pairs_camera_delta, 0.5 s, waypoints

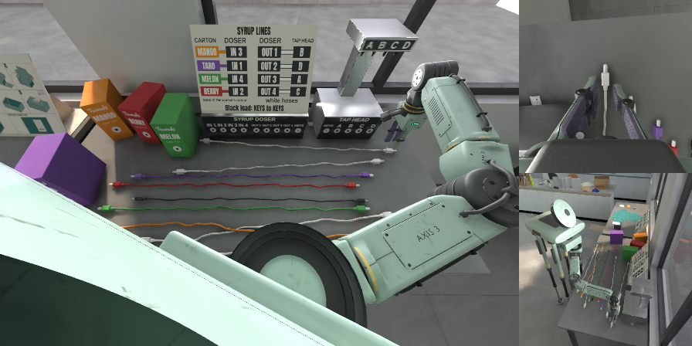R 512 -122 658, 21 55 81, -8 83 -54, 25. Base. Head 24 57. Camera 548, 0 -55 -84

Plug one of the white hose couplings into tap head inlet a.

position x=+0 y=+20 z=+34 rotation rx=+0.2 ry=-0.1 rz=-0.7 | base forward=+0 left=+0 turn_left=+0.0 | head pan=+0.1 tilt=-0.1
